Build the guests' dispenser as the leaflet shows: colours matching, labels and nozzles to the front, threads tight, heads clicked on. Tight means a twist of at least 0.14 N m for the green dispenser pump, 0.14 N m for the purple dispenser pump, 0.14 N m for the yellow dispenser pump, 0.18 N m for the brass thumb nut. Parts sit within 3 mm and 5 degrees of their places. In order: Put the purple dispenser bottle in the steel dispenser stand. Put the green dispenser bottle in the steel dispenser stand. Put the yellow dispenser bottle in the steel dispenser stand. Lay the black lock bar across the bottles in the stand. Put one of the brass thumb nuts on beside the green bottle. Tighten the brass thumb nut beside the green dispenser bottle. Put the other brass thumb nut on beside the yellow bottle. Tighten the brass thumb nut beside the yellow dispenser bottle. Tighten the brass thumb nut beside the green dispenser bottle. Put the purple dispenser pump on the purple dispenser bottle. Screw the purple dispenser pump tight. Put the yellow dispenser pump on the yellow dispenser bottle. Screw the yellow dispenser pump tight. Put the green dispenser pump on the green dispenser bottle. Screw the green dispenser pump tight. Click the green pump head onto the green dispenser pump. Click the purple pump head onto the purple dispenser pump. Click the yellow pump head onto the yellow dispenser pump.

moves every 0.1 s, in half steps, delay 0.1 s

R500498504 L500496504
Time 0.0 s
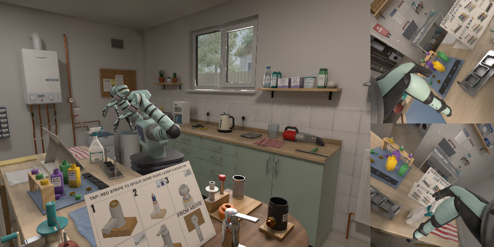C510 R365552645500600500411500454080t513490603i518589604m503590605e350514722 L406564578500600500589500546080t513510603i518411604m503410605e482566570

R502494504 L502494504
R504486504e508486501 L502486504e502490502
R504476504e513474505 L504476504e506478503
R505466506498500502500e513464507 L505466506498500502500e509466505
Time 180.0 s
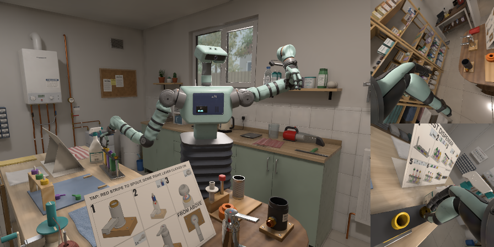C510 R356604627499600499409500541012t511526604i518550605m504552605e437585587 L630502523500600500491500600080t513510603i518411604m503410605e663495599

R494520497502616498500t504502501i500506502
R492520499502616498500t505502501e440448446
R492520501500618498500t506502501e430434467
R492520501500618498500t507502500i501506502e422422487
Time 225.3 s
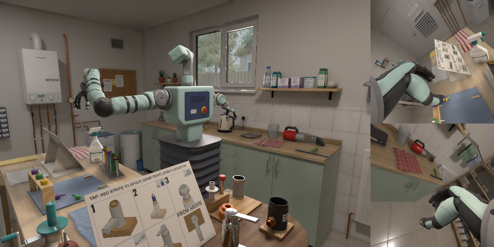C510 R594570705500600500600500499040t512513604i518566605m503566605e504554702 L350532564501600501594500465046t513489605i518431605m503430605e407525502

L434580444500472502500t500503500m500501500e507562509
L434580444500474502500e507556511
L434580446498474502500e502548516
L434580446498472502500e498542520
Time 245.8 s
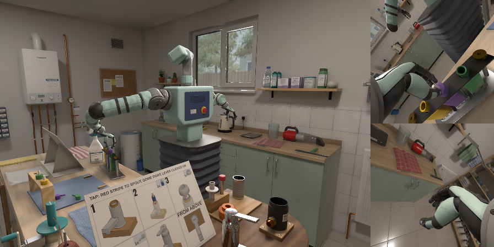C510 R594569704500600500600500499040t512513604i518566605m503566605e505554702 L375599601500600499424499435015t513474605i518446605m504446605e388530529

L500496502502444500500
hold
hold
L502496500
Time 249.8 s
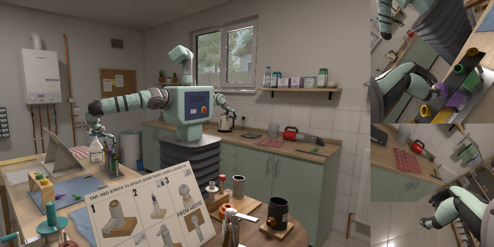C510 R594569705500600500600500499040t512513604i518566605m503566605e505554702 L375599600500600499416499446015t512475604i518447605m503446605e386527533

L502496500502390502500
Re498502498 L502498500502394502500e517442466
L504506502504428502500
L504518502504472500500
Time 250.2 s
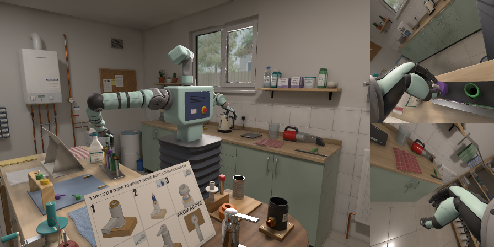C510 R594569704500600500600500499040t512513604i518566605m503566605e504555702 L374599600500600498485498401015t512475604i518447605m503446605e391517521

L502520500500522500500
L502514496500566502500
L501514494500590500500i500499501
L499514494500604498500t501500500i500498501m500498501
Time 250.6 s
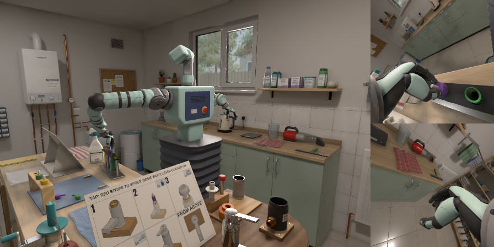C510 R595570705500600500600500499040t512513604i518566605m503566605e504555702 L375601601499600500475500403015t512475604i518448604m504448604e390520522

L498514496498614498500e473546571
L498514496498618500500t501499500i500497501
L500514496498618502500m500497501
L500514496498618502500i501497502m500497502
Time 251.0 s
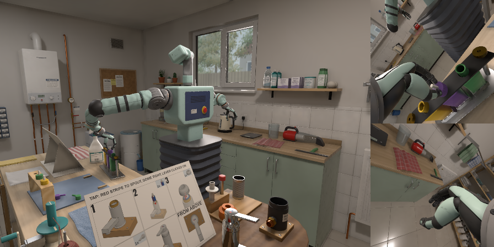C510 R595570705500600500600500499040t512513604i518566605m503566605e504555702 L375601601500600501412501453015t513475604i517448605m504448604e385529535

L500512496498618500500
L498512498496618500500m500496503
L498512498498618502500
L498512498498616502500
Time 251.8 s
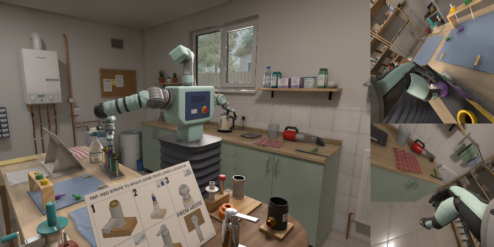C510 R595570705500600500600500499040t512513604i518566605m503566605e504555702 L374601601500600501471499596015t514475605i518446606m504448604e382534557

L500512498500520500500
Li501499500
Lm500494504
L500508498i501500500m500493504
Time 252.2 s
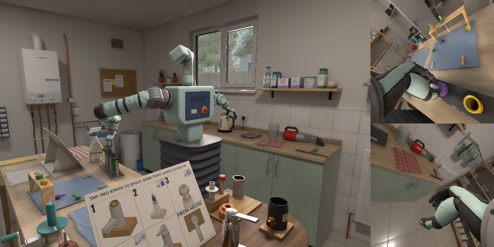C510 R595570705500600500600500499040t512513604i518566605m503566605e504555702 L374601601500600500496500600015t513475605i518445606m503448604e382535557

L500494498
L500482498500488500500
L500486496500444500500t500501500i499501500
L502492496500406500500m500502499
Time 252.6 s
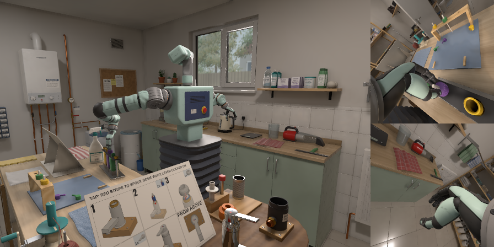C510 R594570705500600500600500499040t512513604i518566605m503566605e504555702 L374600601500600500485500599018t512474605i519445606m503441608e382533557

L504494496502392500500t501501500m500505498
L504494498502390500500m500505497
L504496498500390500500
L504498498500390500500
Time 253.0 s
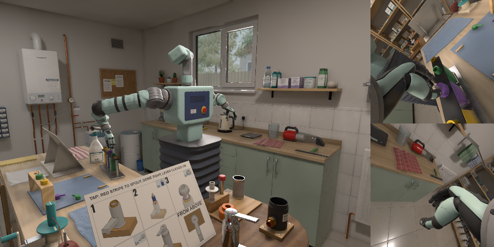C510 R594570705500600500600500499040t512513604i518566605m503566605e505555702 L374599601499600500417500556016t513475605i518446606m503446606e381530555

L502498496502388500500
L502496496502388500500
L504496498502390500500
L504496500504390500500e522476421
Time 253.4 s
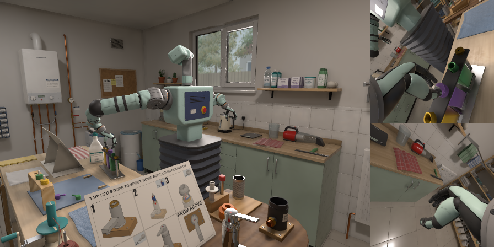C510 R594570705500600500600500499040t512513604i518566605m503566605e505555702 L374599600500600499403499474016t513475605i518446606m503446605e383528542

L504496500502390500500
L504496500502390502500
L502498500502388502500e523452448
L502502500502402502500
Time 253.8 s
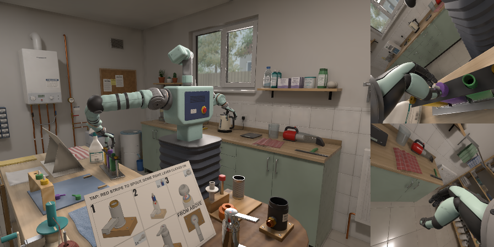C510 R594569705500600500600500499040t512513604i518566605m503566605e505554702 L374599600500600498457498410016t513475605i518446606m503446605e389521526

L504512502504448500500
L504520502504500500500
L502516498500556502500
L501514494498598502500
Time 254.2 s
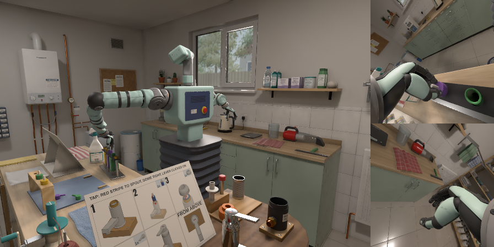C510 R595570705500600500600500499040t512513604i518566605m503566605e504555702 L375601601500600500480500402015t513476605i517448605m503447605e390517522

L500514496500616500500e476554559
L498514496500618498500i501498501e473546575
L498514496498618500500t500499500m501498501e474540585
L498512496496618502500i501497501e480532584
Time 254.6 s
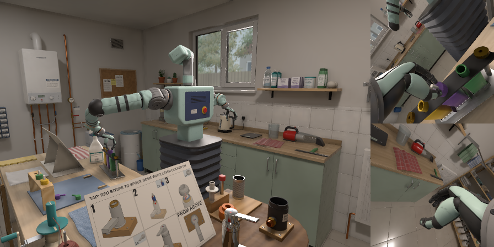C510 R595570705500600500600500499040t512513604i518566605m503566605e504555702 L375601601500600502413501450015t513476605i517448605m503447604e386527532

L500512496496618502500t499499500e482524586
L500512496498618500500m500498502e488518580
L498512496498618500500e493516571
L498512498498616502500e497510555
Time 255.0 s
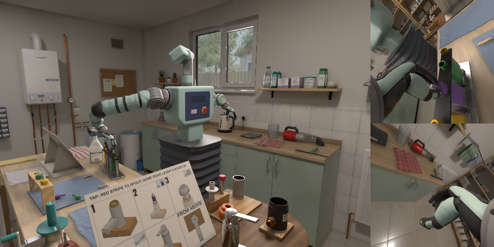C510 R595570705500600500600500499040t512513604i518566605m503566605e504555702 L374602601500600501406500535016t514475605i518446605m504447604e382531549

L498512498498618502500t498499500e500512540
L498512498498618502500m500497503
L498512500498618500500
L498512500498618500500
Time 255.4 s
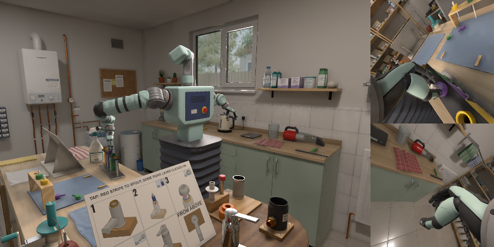C510 R595570705500600500600500499040t512513604i518566605m503566605e504555702 L374602601500600501468499595016t513475605i518446605m504447604e381532558

L500512500500618500500
L500508500500602500500t497499499i500499500
L500494498500558502500m499496503
L500482498500506502500
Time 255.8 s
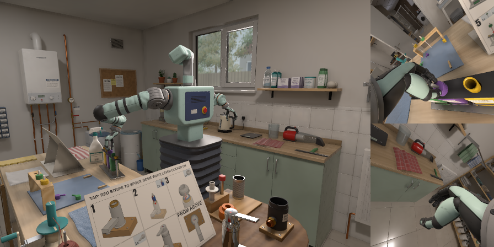C510 R595570705500600500600500499040t512513604i518566605m503566605e504555702 L374601601500600500543500590015t512474604i518445606m504447605e383536553

L500486498500450500500t501501500i500501500
L500492500500410500500m500502499
L502494500500398500500t502501501m501503498e494480525
L504494498500396500500
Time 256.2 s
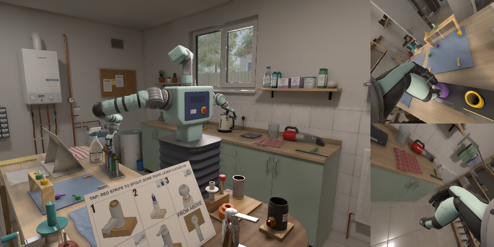C510 R594570705500600500600500499040t512513604i518566605m503566605e504555702 L374600601500600500499500600017t512475604i518446605m503445607e381532557

L504494496502396500500
L502496496502394500500
L502498496500394500500
L502498496500396500500
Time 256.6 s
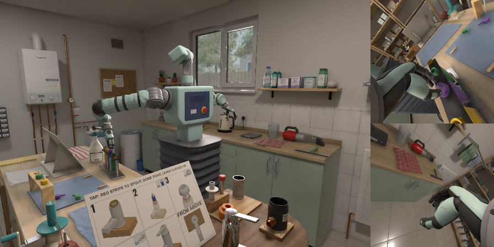C510 R594570705500600500600500499040t512513604i518566605m503566605e505555702 L374599601499600500427500568016t513475605i518446605m504446605e381529556

L502498496502396500500
L504498498502396500500
L504496498502396500500
L504496498502396500500
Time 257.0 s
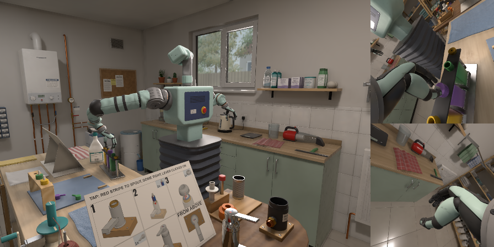C510 R594570705500600500600500499040t512513604i518566605m503566605e505555702 L374600601500600499400500494016t513475605i518446605m504446605e382528546

L504498498502396500500
L502498498502396500500e525466427
L502498498502394502500
L504502500502408502500
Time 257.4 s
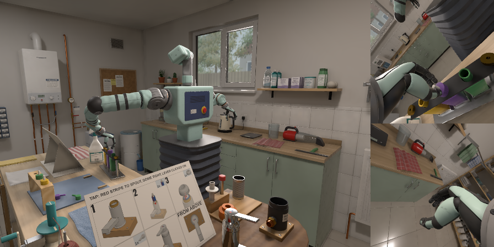C510 R594569705500600500600500499040t512513604i518566605m503566605e505555702 L374599601500600499436499423016t513475605i518446605m504446605e387523530

L504516500504450502500
L502522500502500502500
L502514500500554500500
L502514496500592500500e481540548
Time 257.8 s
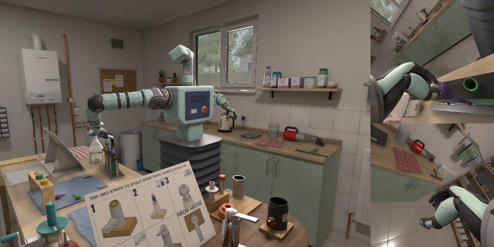C510 R595570705500600500600500499040t512513604i518566605m503566605e504554702 L374602601500600500456500410015t513475605i518447605m504448605e389520525

L500514496500606500500m499498501e476540567
L498514496498610502500e476536579
L498514496498610502500i500498501m499497501
L500518496498610502500t499499499
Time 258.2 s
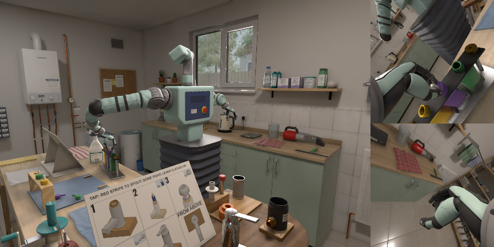C510 R595570705500600500600500499040t512513604i518566605m503566605e504555702 L374602601500600501406501467015t513475605i518447605m503448605e384527537

L498522496498610502500i500498501m500497501
L496526496498610502500m500496501
L496530496498610502500m500496502
L494532499498610502500i500497502
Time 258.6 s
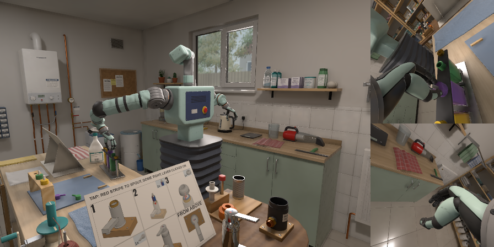C510 R595570705500600500600500499040t512513604i518566605m503566605e504555702 L375602601501600501411500546016t513476604i517448604m503448604e382531552

L494532499498610502500t498498500i501496502m500495502
L492530499500610502500t497497500
L492530499500610502500m501494503
L494530499500610500500t494498500
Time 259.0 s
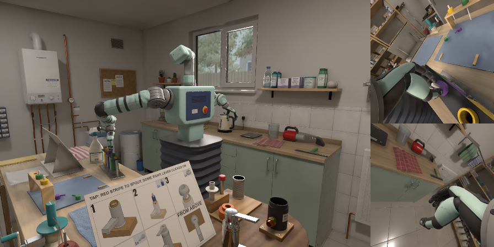C510 R596570705500600500600500499040t512513604i518566605m503566605e504555702 L375602601500600501473499596015t515475604i517445605m503448604e381532559

L492532499500610500500m500493504
L490530499500596500500t494500500i502500501m500493504
L490530499500556500500t494501500i503501501m500492504
Lt494502500i503502501m500491504
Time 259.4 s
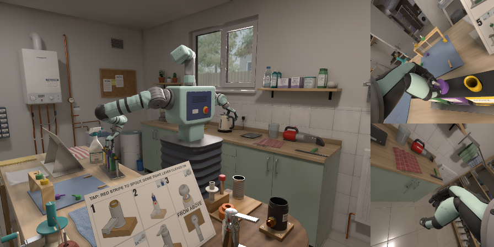C510 R596570704500600500600500499040t512513604i518566605m503566605e504555701 L375602601499600500542501591013t514473604i516444606m504449604e383536554

Lt494502500i502502501m500490504
Li502502501m500489505
L492524503t495502501i503502501m499489505
L494502503t496503501m499488505
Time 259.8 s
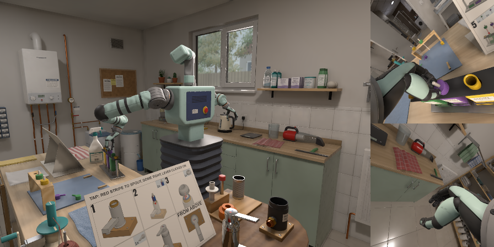C510 R596570704500600500600500499040t512513604i518566605m503566605e504555701 L375602601498600499544501590014t510474604i517445606m504449604e383537553

L494484501502492496500t500502501i503503500
L496484498502456498500t503500500m499489503
L502490498502422500500t504499500i499501499m500501499
L506492497500408500500i498499499m500507497
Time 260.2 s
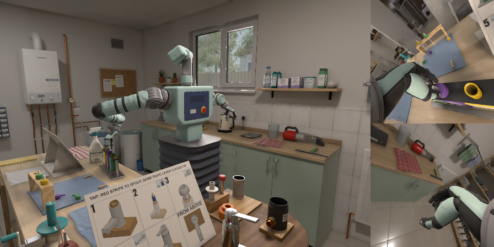C510 R593569705501600500600499499040t512513604i518566605m503566605e504555702 L373600601500600500522500598020t510476605i520448606m503437609e382533555

L508492497500406500500m501508497
L504494498500406500500
L500502498500418500500
L496522498502456500500m500501499
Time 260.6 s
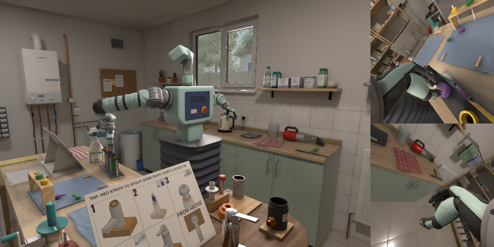C510 R595570705500600500600500499040t512513604i518566605m503566605e505555702 L374600601500600500452500588016t512475605i518446605m504445606e381528559

L496534498502498500500
L498528498500540500500
L500530498500568500500t501500500m500499502
L498530498500578500500
